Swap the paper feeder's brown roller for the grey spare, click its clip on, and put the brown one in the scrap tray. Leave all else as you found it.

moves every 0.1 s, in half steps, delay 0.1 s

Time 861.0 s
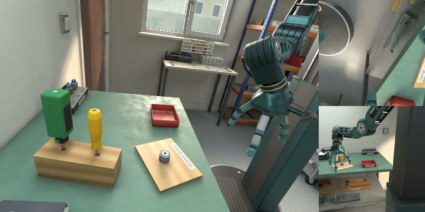C527 R580569355500600500400500501148t500416653i573542653m427542653e606503404

hold
R495498494497492502500t500506500i495497500m505497500
R488496484492478506500t500512500i490494500m510494500
R478494474489462511500t500511500i490494500m510494500
R473492468487448515500t500509500i491495500m509495500
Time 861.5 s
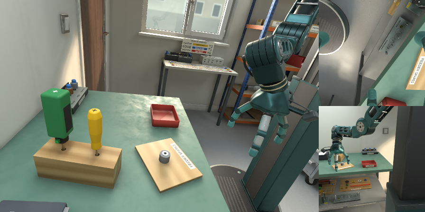C527 R578569353497600496400497491134t500425653i565538653m435538653e606502403

R473488465485438517500t500506500i491495500m509495500
R476486466485434517500t500505500i491495500m509495500
R480484468485430517500t500505500i491495500m509495500
R482482471488430517500t500507500i491495500m509495500
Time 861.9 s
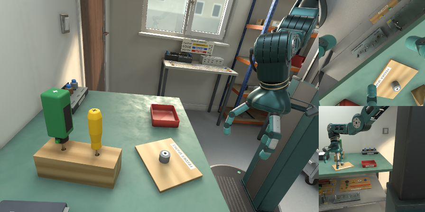C527 R572566345490598482416482449112t500433653i555532653m445532653e605497398

R488482474491430515500t500508500i491495500m509495500
R492482476494428512500t500508500i490494500m510494500
R494482479496428511500t500508500i490494500m510494500
R495482481497428512500t500508500i491495500m509495500
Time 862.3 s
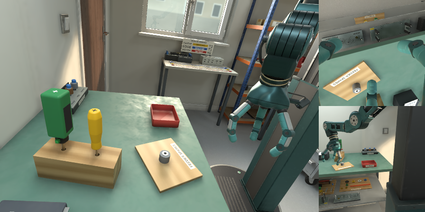C527 R570562340493596471454471416089t500442653i544525653m456525653e605494394

R499482483499428511500t500508500i496497500m504497500
R500480487500428510500t500509500i496498500m504498500
R499480488503428510500t500503499i498499499m502499499
R500480490506428511500t500507499i487493497m513493497
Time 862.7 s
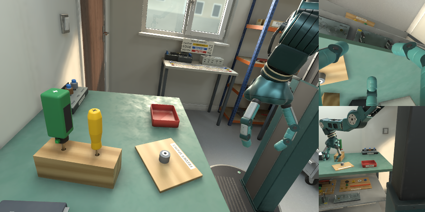C527 R570558337502595469505469405072t500453653i537521653m463521653e607492392

R498480491507428509500t500503500i499500500m501500500
R497480492507428509500t500505500
R494478492509428511500
R492478493510430513500
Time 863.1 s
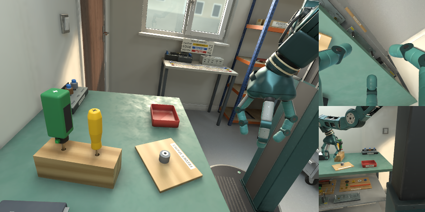C527 R569555335509597476549475417063t500457652i533519652m467519652e608491389

R488476491511430511500
R489476489513430513500
R485474484511432514500
R481476482511434517500
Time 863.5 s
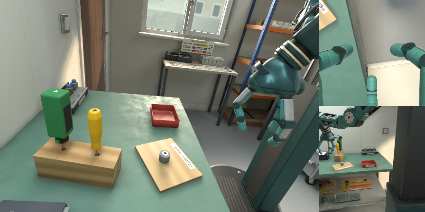C527 R567549333509599491589488457066t500458652i536520653m464521653e610490388

R481476482509442515500
R485480481507454512500
R490486487505472509500
R495494496501488504500
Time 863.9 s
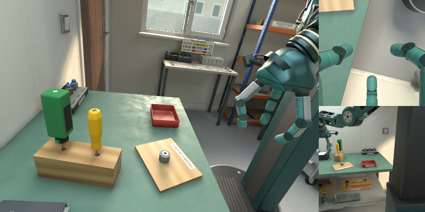C527 R563544329501600500600499493066t500458652i536521653m464521653e612490386

hold
R500500500
hold
hold
B505500496
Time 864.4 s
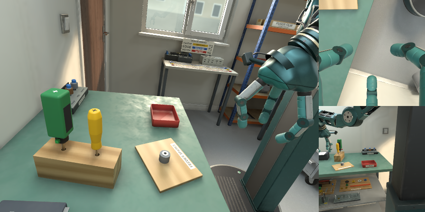C527 R562544329500600500600500496066t500458652i536521653m464521653e612490386

B518500487
B534499476
R487504503 B546499467
R481506505 B551498464
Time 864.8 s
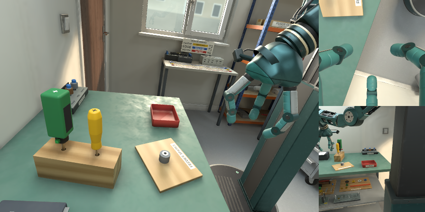C527 R553543332499600500600501492066t500459652i536521653m464521653e603490388

B549498465
B540499472
B526500483
R518492496
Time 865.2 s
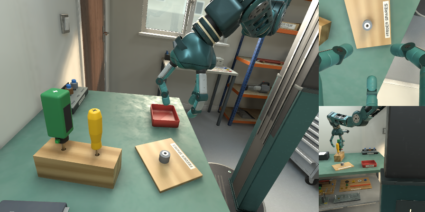C527 R518545347501600500598499482066t500459652i536521653m464521653e577490396

hold
hold
hold
R494504502
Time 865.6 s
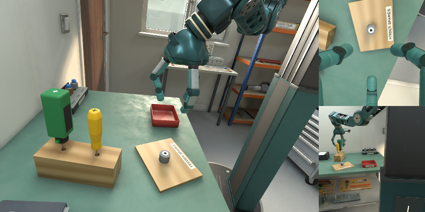C527 R518544348500600500598500481066t500459652i536521653m464521653e574490397

hold
hold
hold
hold
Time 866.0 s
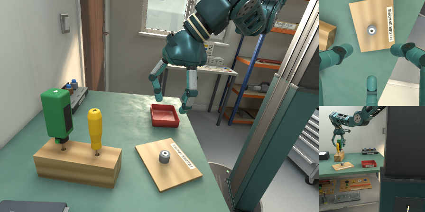C527 R516544348500600500598500481066t500459652i536521653m464521653e574490397

hold
hold
R497506502
R498516501e500516500
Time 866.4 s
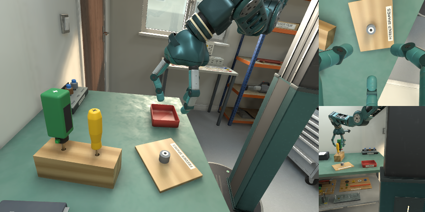C527 R517544348500600500598500481066t500459652i536521653m464521653e574490397

R500530500e500532500
R502540499e500542500
R502550499e500544500
R500554500e500544500
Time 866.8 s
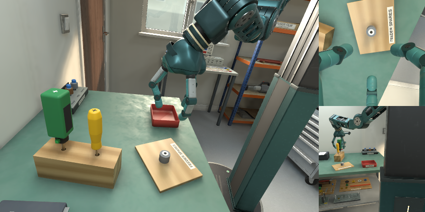C527 R517550348500600500598500481066t500459652i536521653m464521653e574496397

R498548501e500544500
R498542501e500544500
R500544500e500544500
R501544502e500544500
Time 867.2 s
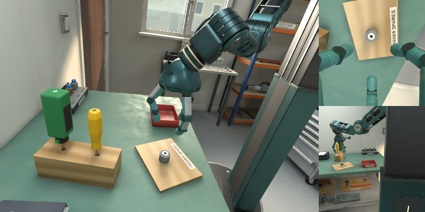C527 R517561348500600500598500481066t500459652i536521653m464521653e574505397

R500542500e500542500
R500540500e500542500
R500542500e500542500
R500540500e500542500
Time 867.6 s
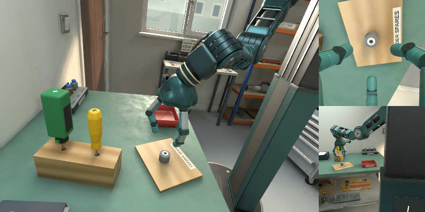C527 R517570348500600500598500481066t500459652i536521653m464521653e574514397

R500540500e500544500
R500540500e500546500
R501536502e500546500
R500524500e500534500
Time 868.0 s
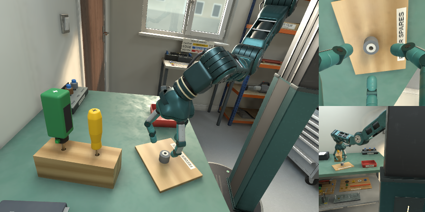C527 R517579348500600500598500481066t500459652i536521653m464521653e574523397

hold
R500500500
hold
hold
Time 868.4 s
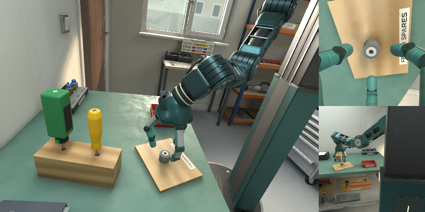C527 R517581348500600500598500481066t500459652i536521653m464521653e574528397

hold
R497520502t500502500i497498500m503498500
R495536506t500508500i492496500m508496500
R496538505t500512500i489494500m511494500
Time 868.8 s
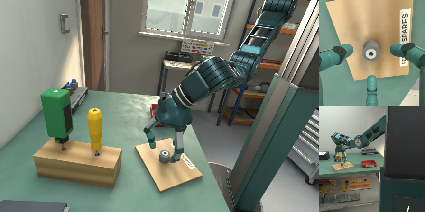C527 R517584348500600500598500481063t500460652i534520653m466520653e574528397

R497530502t500512500i489494500m511494500
R500518500t500512500i489494500m511494500
Rt500502500i496498499m504498499
Rt500511496i485491493m515491493
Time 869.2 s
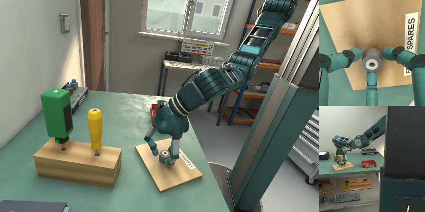C527 R516589349500600500598500481034t500475652i522513653m478513653e574528398

Rt500503500i497498500m503498500
Rt500499501i501501501m499501501
Rt500509497i488493495m511493495
Rt500519490i475486484m525486484
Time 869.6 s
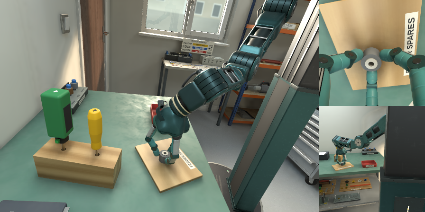C527 R516589349500600500598500481030t500475652i520511652m480511652e574528398

R500498500t500525487i470483479m530483479
R500496500t500523488i472484480m527484481
R503484498t500524487i471483479m528484480
R512472493
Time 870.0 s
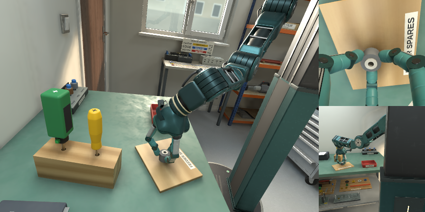C527 R516589349500600500598500481025t500477651i518510651m483510651e574528398

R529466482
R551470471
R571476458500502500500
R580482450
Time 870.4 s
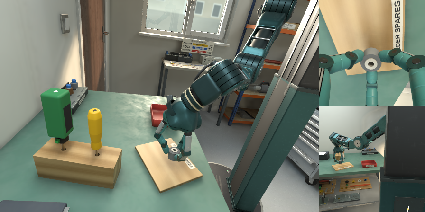C527 R524582344500600499598500481025t500478651i518510651m483510651e577529396

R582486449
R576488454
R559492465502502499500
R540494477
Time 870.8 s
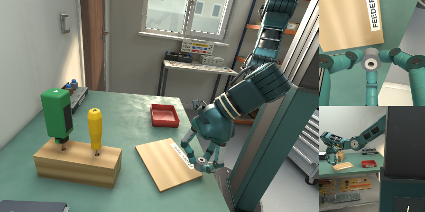C527 R541579334500600500598500480025t500478651i518510651m483510651e586528390

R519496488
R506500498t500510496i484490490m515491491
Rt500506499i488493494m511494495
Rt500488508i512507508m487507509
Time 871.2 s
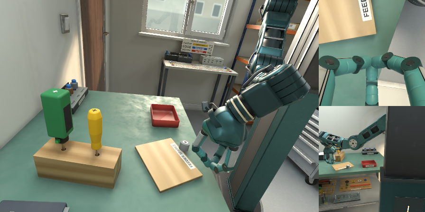C527 R544579331500600500598500479000t500492646i506503645m495503644e588526388

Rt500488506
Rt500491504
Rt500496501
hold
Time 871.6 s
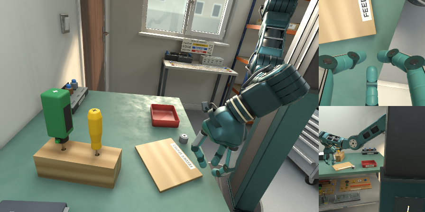C527 R544579331500600500598500479022t500481652i517510652m484510652e588526388

hold
R497502515500502500500t500495500i504503500m496503500
R495502532500504500500t500489500i509505500m491505500
R489506554500506500500t500485500i513508500m487508500
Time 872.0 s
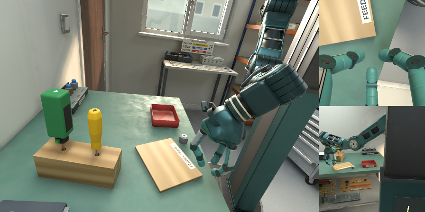C527 R544579332500600500598500479025t500479652i518511653m482510653e588527389

R482508572500506500500t500483500i515509500m484509500
R479510587500508500500t500484500i515509500m485509500
R480510594500510500500
R479512597502510499500
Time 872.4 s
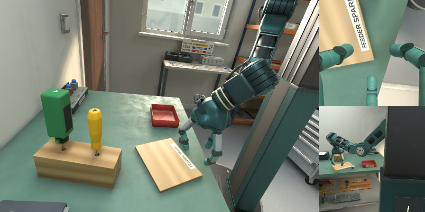C527 R540581349500600499596500473068t500457653i536521653m464521653e588538399

R478512596502510499500
R480510589502508499500
R483510579501508502500
R487508561501506502500
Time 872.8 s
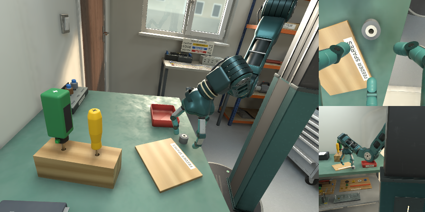C527 R536583369500600499594500467075t500454653i540523652m460523653e588547412

R489504541502504499500
R493502521502502499500
hold
hold
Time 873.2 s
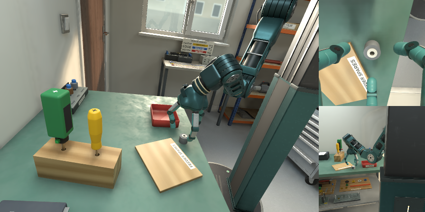C527 R534584376500600500594500465075t500454653i540523652m460523653e589551418

hold
R501512502t500503500i498499500m503499500
R502524503t500509500i493496500m507496500
R501530502t500512500i490494500m510494500
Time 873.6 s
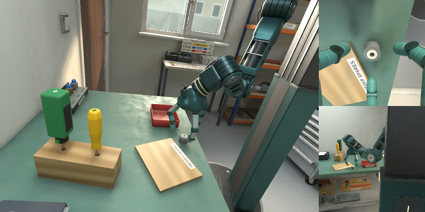C527 R534585376500600500594500465074t500454653i539523652m461523653e589551418

R500528500t500512500i490494500m511494500
R500522500t500512500i489494500m511494500
R500514500t500512500i489494500m511494500
Rt500511500i489494500m510494500
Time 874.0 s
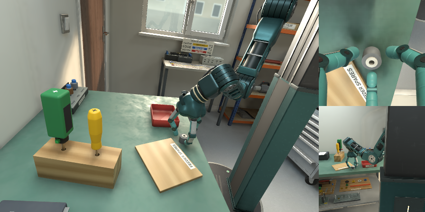C527 R534591376500600500594500465043t500471653i527515653m474515653e590552419

Rt500507498i491495497m509495497
Rt500502500i498499500m502499500
Rt500505498i494496497m507496497
Rt500513495i485491493m515491493
Rt500519490i476486486m524486486
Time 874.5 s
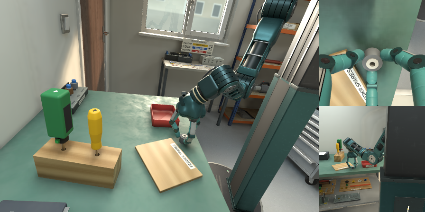C527 R534591376500600500594500465029t500478652i520512652m480511653e590552420

R500496500t500518491i477487487
R502484496t500516493i479488489m521488488
R503470485t500514494i480489490m520488489
R509466463500498500500i481489490m520489489
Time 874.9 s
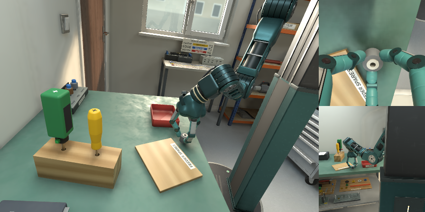C527 R534591376500600500594500465025t500480651i519511652m481511652e590552419

R513468439500494500500t500514494m519489490
R519476417500490500500t500513494i483490491m518490491
R521480400500488500500t500512494m517490491
R523484393500488500500t500512495i484491492m516491492
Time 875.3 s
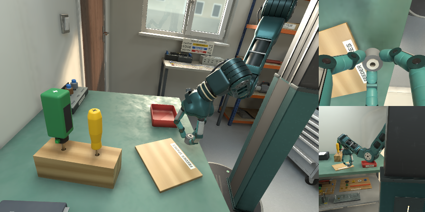C527 R537584364500600500595500468026t500480652i519511652m481511652e589547411

R523486396500490500500t500511495
R522486402498490501500
R521486410497490500500
R517490431497492500500
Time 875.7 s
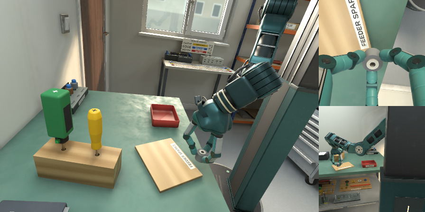C527 R542581342500600501597500476026t500480652i519511652m481511652e588535396

R512492453
R506496478
hold
hold
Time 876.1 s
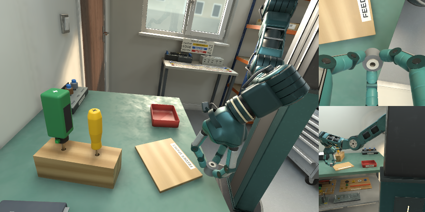C527 R545579331500600500598500480026t500480652i519511652m481511652e588527388

R498500501
hold
hold
B500500496
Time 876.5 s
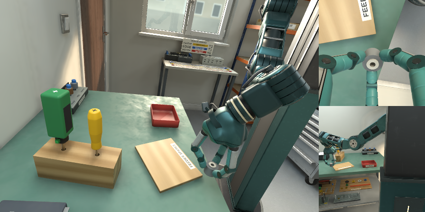C527 R544579331500600500598500480026t500480652i519511652m481511652e588527388

B501500489
B501500480
B502500472
B502500464
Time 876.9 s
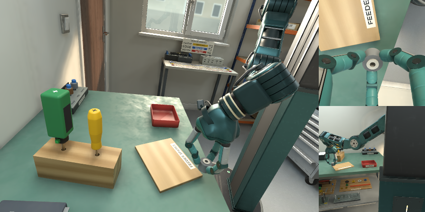C527 R541579334500600500597500477026t500480652i519511652m481511652e586527390

R498500501 B503500456
B504500449
B504500443
R498498504 B504500437
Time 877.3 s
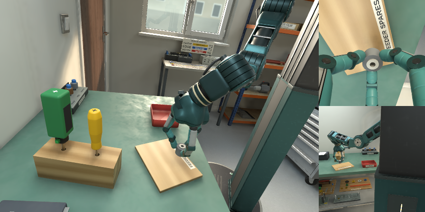C527 R524579349500600500593500463026t500480652i519511652m481511652e578527396

B505500432
B506500428
R500500500 B506500422
B505500419
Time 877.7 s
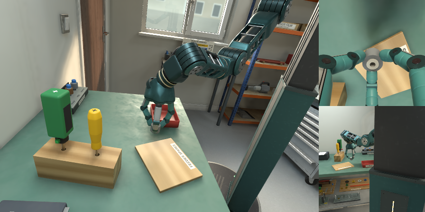C527 R505579374500600500584500445026t500480652i519511652m481511652e568527409

B506500416
B506500414
B506500412
R500500503 B506500412
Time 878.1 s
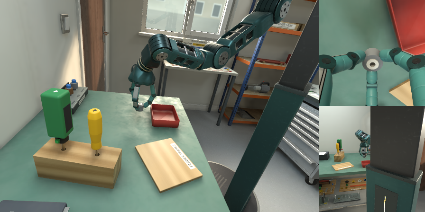C527 R488579409500600500568500427026t500480652i519511652m481511652e558527427

B507500413
B507500414
B506500415
B506500418
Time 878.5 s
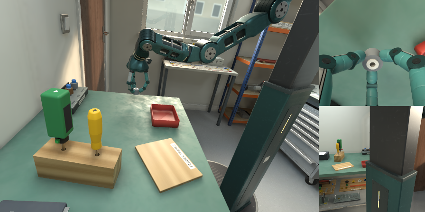C527 R481579447500600500548500412026t500480652i519511652m481511652e553527448

B506500422
B506500427
B505500432
B504500438
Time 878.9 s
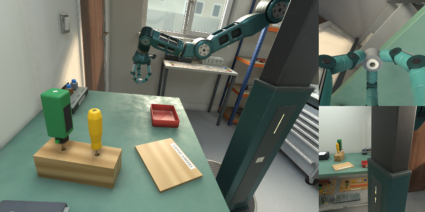C527 R482579482500600500528500404026t500480652i519511652m481511652e553527468

R500498497 B504500444
B504500452
B504500459
R499500498i484492492m516492492 B503500466
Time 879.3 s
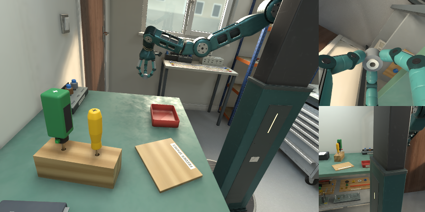C527 R488579506500600500512500401026t500480652i519511652m481511652e555527481

B502500474
B501500483
R499500496 B501500492
B502500499
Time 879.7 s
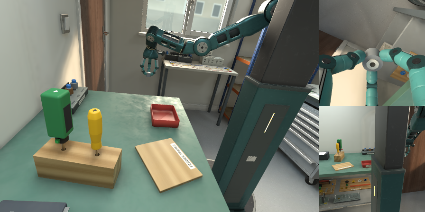C527 R491579516500600500505500400026t500480652i519511652m481511652e557527488

B505501506
Ri484492492m517492491 B510501514
B516501520
R501500504 B521501524
